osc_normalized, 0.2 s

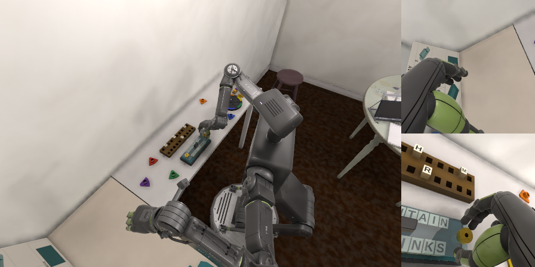R 384 -158 66, 0 1 -100, 83 -56 0, 36, tips 15 21 124, 24 72 125, 7 72 126, -10 40 66, -21 39 59. L 349 491 380, 0 0 -100, -100 0 0, 96, tips 15 12 123, 21 -106 124, 4 -106 125, -13 -107 122, -28 -104 102. Base. Camera 131 643 1087, 21 -60 -77, -94 -33 0

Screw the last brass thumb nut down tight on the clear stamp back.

[-0.001, -0.006, 0.000, -0.005, -0.003, 0.690, 0.46, -0.001, 0.036, 0.001, 0.000, -0.032, 0.000, 0.000, -0.036, 0.000, 0.000, 0.000, 0.000, 0.000, 0.000, 0.000, 0.000, 0.000, 0.000, 0.000, 0.000, 0.000, -1.00, 0.000, 0.000, 0.000, 0.000, 0.000, 0.000, 0.000, 0.000, 0.000, 0.000, 0.000, 0.000, 0.000, 0.000, 0.000, 0.000, 0.000, 0.000]
